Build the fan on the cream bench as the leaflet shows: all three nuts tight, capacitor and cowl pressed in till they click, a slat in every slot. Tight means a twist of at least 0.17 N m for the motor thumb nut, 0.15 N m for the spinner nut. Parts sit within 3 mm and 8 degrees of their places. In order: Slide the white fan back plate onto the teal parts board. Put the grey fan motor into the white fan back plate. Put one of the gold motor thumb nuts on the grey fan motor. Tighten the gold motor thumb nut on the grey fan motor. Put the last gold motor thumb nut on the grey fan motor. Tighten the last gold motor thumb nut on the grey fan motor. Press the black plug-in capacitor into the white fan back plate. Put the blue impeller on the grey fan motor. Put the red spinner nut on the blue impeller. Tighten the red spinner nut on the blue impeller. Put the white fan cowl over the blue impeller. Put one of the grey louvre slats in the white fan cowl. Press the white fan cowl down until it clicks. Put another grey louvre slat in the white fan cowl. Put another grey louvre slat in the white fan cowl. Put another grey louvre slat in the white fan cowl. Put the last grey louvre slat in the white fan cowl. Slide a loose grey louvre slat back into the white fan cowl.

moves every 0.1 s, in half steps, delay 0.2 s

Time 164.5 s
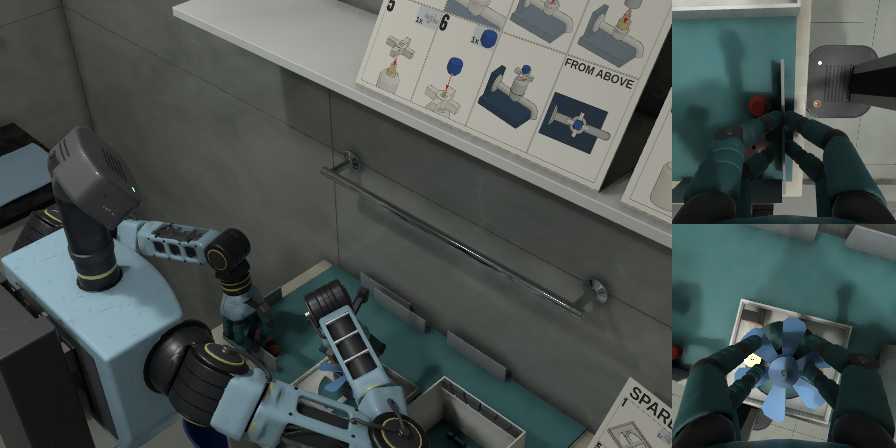C537 R494790536519592534587501450044t518470631i519530631m481530631r481470631e505746445 L441802561512598487427500432000t519506630i519492630m481493631r481507631e365758599

R498482498500504502500t500510498i500486497m500486497r500515496 L498480500
R498466500503512505500t500504499i500494499m500494499r500507499 L498462500
R498452500505522511500t500499501i500502501m500502501r500497501 L498440498
R492440502508534517500 L495424507502498500500
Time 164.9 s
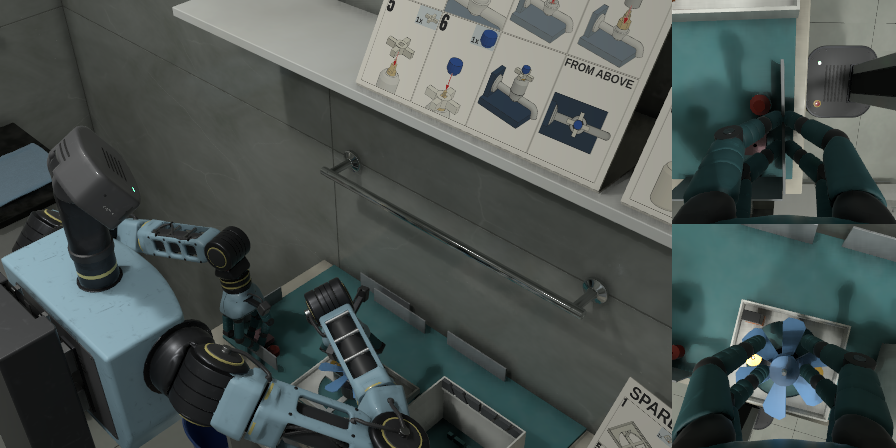C537 R494788536518592534585502448029t518476630i519522629m481522630r481479629e505746445 L441800561512598487427500432000t519506630i519492630m481493631r481507631e366757599

R487432505509546523500t500498501 L492410526506498499500
R472448510512556526500m500502500 L482414557519498494500
R459482517511562530500 L473428592536498488500
R446512524511566532500 L467442618549496483500
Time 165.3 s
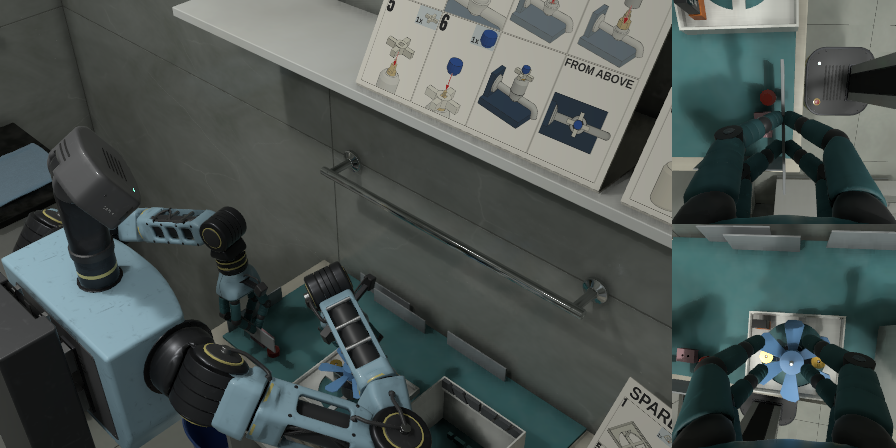C537 R492778537516593534570514430038t518473631i519527631m481527631r481473631e506744447 L440786565513599491427503431000t519506630i519492630m481493631r481507631e366753602

R439524530512566534500 L463446631553496482500
R437522532510566537500 L465446631546496484500
R438518536510566537500 L466446626
R438514536509568539500 L470450615
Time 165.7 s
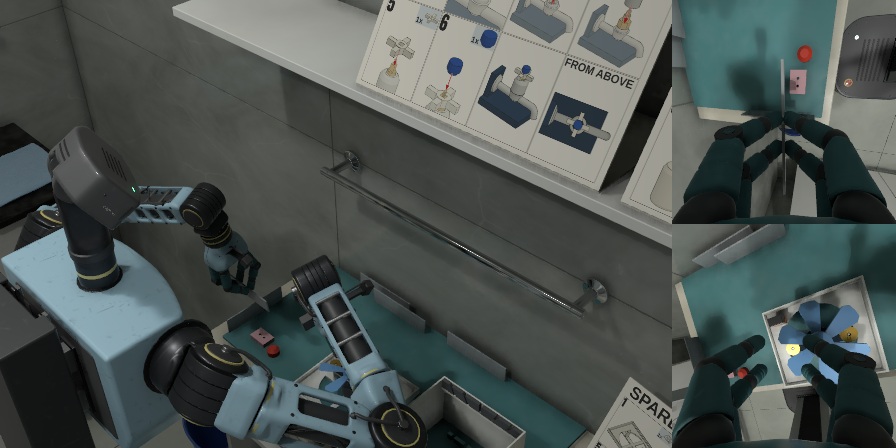C537 R483780542511593535536529411038t518473631i519527631m481528631r481473631e504751454 L435777585523596517430528434000t519506630i519492630m481493631r481507631e355744606

R440514536507568539500 L475456600
R442516535505566540500 L480466576
R442520535503566540500 L485474554
R444522535501564543500 L491482535
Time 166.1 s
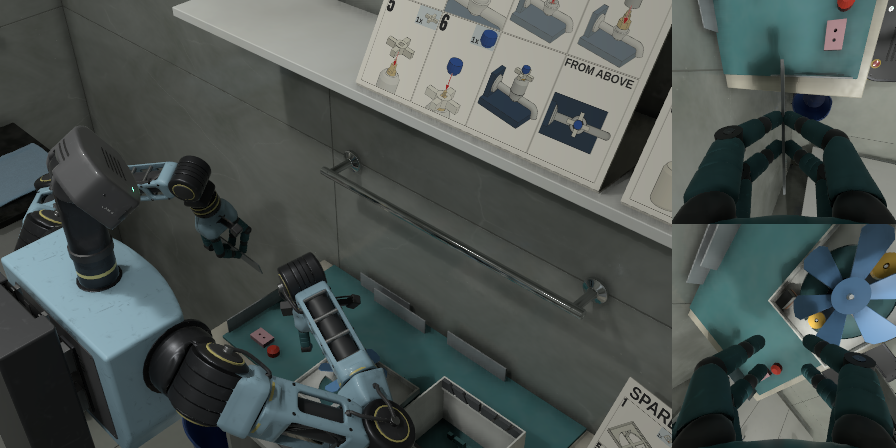C537 R473783548504593536493536407038t518473631i519527631m481528631r481473631e500758462 L431770603524594522431533435000t519506630i519492630m481493631r481507631e345737606

R442524533501564543500
R442528533499564543500
R442532533497564544500 L498498500
R442536533495562544500
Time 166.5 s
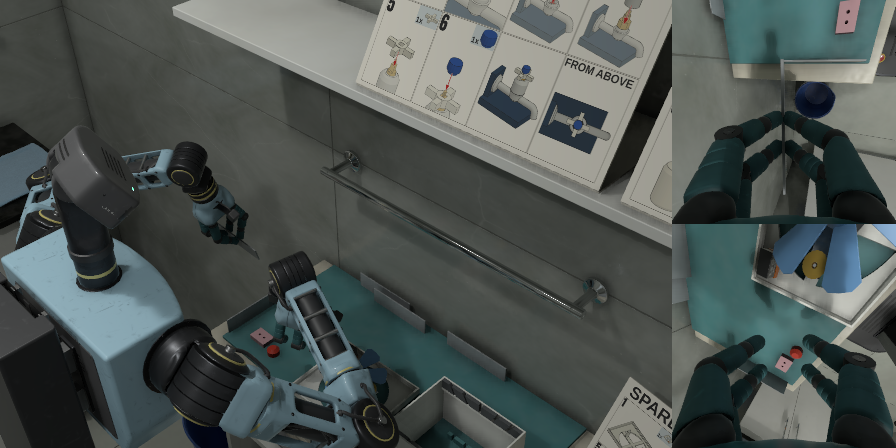C537 R464787554494593537452530417038t518473631i519527631m481528631r481473631e493765468 L430768607524594522431533435000t519506630i519492630m481493631r481507631e343736606

R444538533493558541500
R450540532494550536500
R459542526494542530500
R469538519495532526500
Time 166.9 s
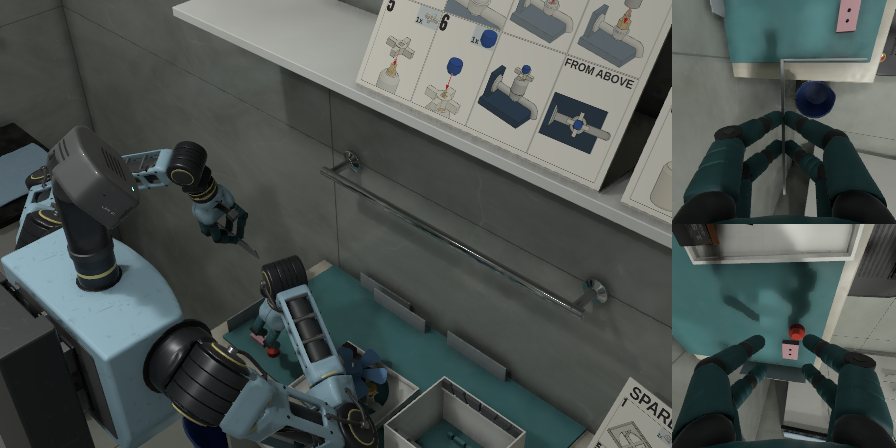C537 R454793560485592536422512438038t518473631i519527631m481528631r481473631e485772473 L429768607524594523431533435000t519506630i519492630m481493631r481507631e343736606

R480534513496524517500 Lt500487494
R489524506498514511500
hold
R498506498500504502500
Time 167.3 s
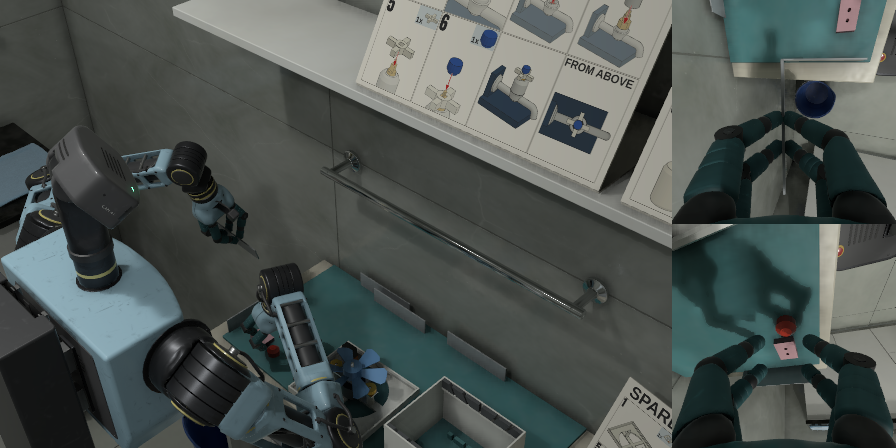C537 R450799563480591536413500451038t518473631i519527631m481528631r481473631e480775473 L429768607524594523431533435000t519506630i519492630m481493631r481507631e343736606

hold
R500500498
R500498498
hold
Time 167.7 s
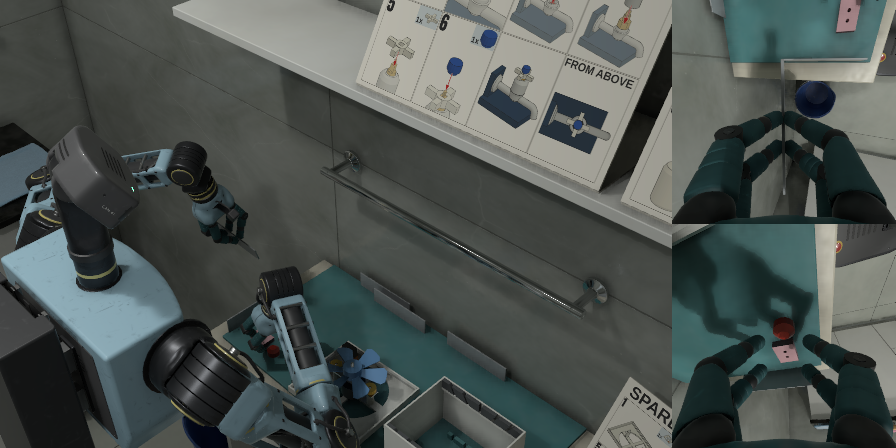C537 R450800563480591537412500452038t518473631i519527631m481528631r481473631e480775473 L429768607524594523431533435000t519506631i519492630m481493631r481507631e343736606

hold
L501498496
L503498493
R502498498
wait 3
R498510498
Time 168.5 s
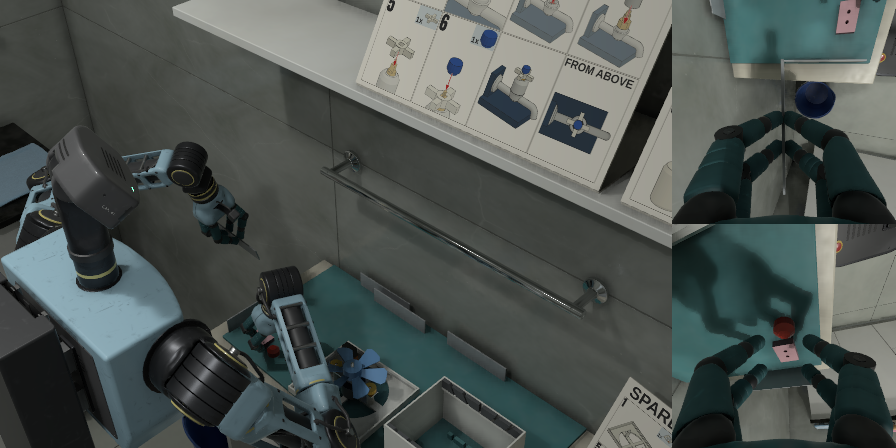C537 R450800563480591537412500452038t518473631i519527631m481528631r481473631e480775473 L430768607524594523431533435000t519506631i519492630m481493631r481507631e344736606

R496520499502498500500
R496528499
R496528501
hold
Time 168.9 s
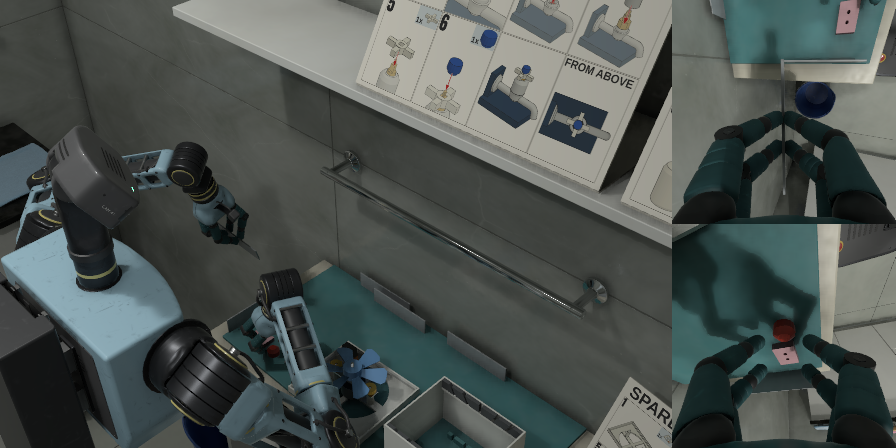C537 R450803563479591537413500452038t518473631i519527631m481528631r481473631e480776472 L430768607524594523431533435000t519506631i519492630m481493631r481507631e344736606

hold
R500502498
hold
hold
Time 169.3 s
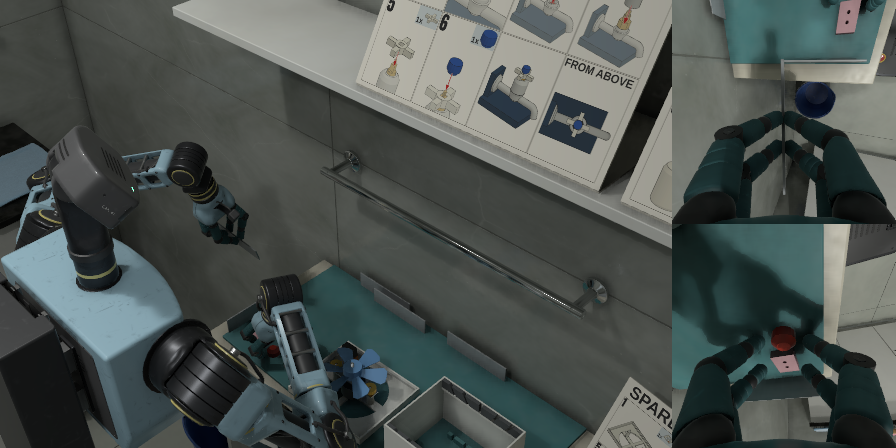C537 R449805564479590537413500451038t518473631i519527631m481528631r481473631e479776472 L430768607524594523431533435000t519506631i519492630m481493631r481507631e344736606

Rt500506500i500495500m500495500r500505500
hold
Rt500506500i500494500m500495500r500505500
Rt500506500i500494500m500495500r500505500
Rt500506500i500494500m500495500r500505500
Rt500506500i500493499m500495500r500505500
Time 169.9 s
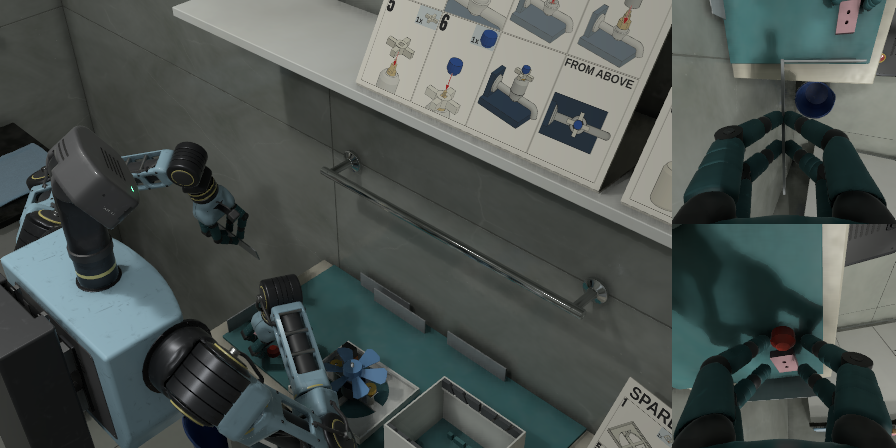C537 R449805564479590537413500451029t518480631i519525632m481522631r481478631e479776472 L430768607524594523431533435000t519506631i519492630m481493631r481507631e344736606

Rt500506500i500493499m500495500r500505500
Rt500506500i500493499m500495500r500505500 Lm500523486
Rt500501499i500498499m500495500r500505500
R500502498i500498499m500495500r500505500
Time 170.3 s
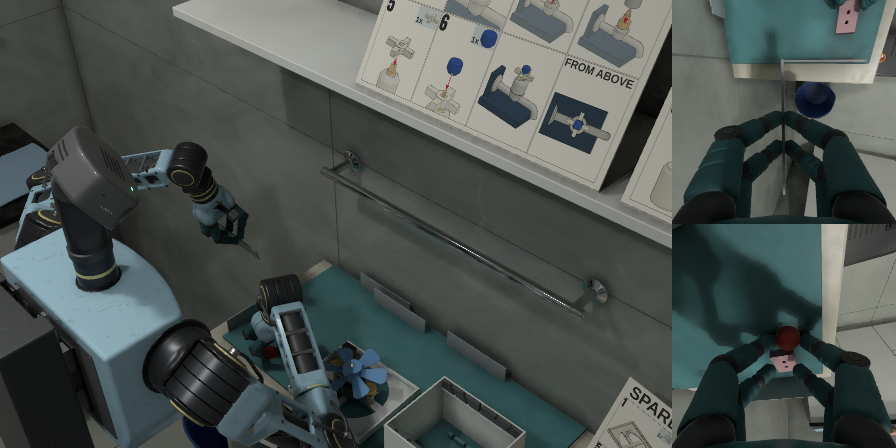C537 R449805564479591537413500452022t518485632i519523632m481516631r481484631e479776472 L430768607524594523431533435000t519506631i519492630m481493631r481507631e344736606

Rm500495500r500505500
Rm500495500r500505500
Ri500499500m500495500r500505500
Rm500495500r500505500
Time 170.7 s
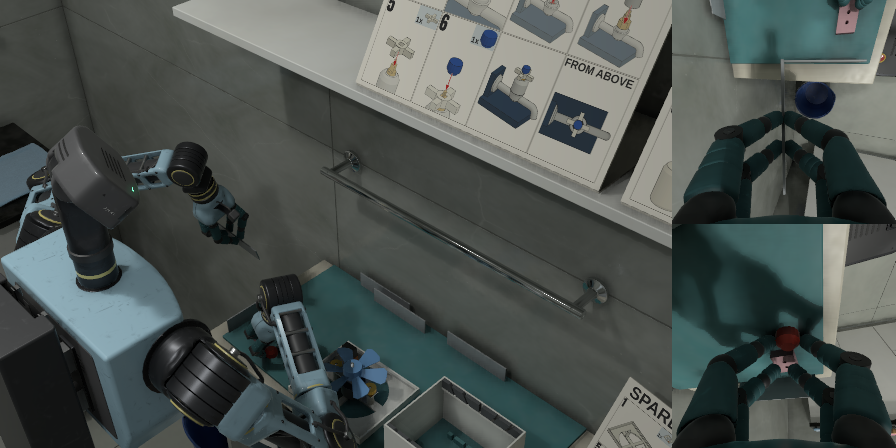C537 R449805564479590537413500452023t518484631i519523631m481510631r481490631e479776472 L430768607524594523431533435000t519506631i519492630m481493631r481507631e344736606

Rm500495500r500505500
Rt500503499i500495498m500497498r500504498
Rt500506498i500489497m500493496r500508495
Rt500509496i500484495m500488493r500513492
